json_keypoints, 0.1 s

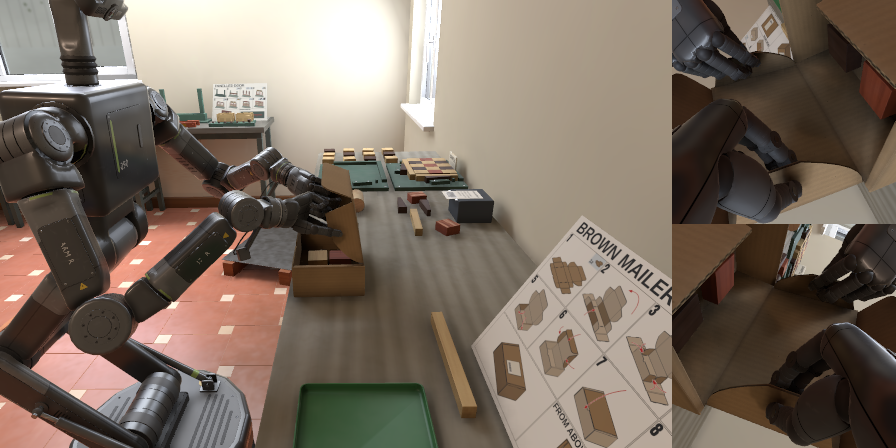R 541 -81 930, 93 -5 -36, 6 100 0, 0, tips 14 33 124, 23 47 123, 5 45 123, -10 43 56, -22 42 51. L 538 92 930, 93 8 -36, -9 100 0, 0, tips 13 -31 124, 22 -46 124, 6 -45 122, -10 -43 56, -22 -42 51. Base. Camera 556 -932 1304, -2 92 -39, 100 1 -2
{"right": {"points": [429.3, -74.2, 973.0, 540.6, -90.7, 929.9, 541.7, -70.7, 929.9], "thumb": [14.3, 32.5, 123.9], "index": [23.1, 47.1, 123.5], "middle": [5.4, 45.2, 123.4], "ring": [-10.3, 43.2, 55.5], "little": [-22.2, 42.2, 50.5]}, "left": {"points": [426.2, 82.1, 972.9, 537.1, 101.9, 930.2, 538.8, 81.9, 930.2], "thumb": [13.5, -31.0, 124.1], "index": [22.4, -45.6, 123.9], "middle": [6.1, -45.2, 122.3], "ring": [-10.2, -43.1, 56.0], "little": [-21.8, -42.0, 50.9]}, "base": [0.0, 0.0, 0.000]}

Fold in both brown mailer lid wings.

{"right": {"points": [429.6, -72.7, 970.9, 540.4, -88.2, 926.4, 541.4, -68.2, 926.4], "thumb": [17.5, 52.7, 116.9], "index": [20.7, 40.6, 120.0], "middle": [5.0, 42.0, 121.3], "ring": [-10.5, 42.6, 55.6], "little": [-21.5, 41.7, 51.0]}, "left": {"points": [426.9, 81.0, 971.2, 537.4, 100.2, 927.1, 539.0, 80.2, 927.1], "thumb": [17.3, -53.6, 116.0], "index": [20.7, -38.9, 120.3], "middle": [6.1, -46.2, 122.3], "ring": [-10.3, -42.8, 55.8], "little": [-21.4, -41.9, 51.1]}, "base": [0.1, 0.0, 0.000]}
